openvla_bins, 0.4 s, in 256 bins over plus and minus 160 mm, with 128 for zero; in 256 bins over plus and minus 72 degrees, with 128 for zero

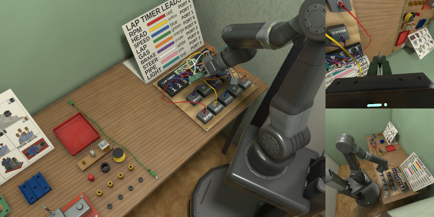R 121 -118 1070, -72 41 56, -50 26 -83, 11. Base. Camera 1042, 1 -56 -83

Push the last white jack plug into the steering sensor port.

176 95 156 173 129 117 0 128 128 128
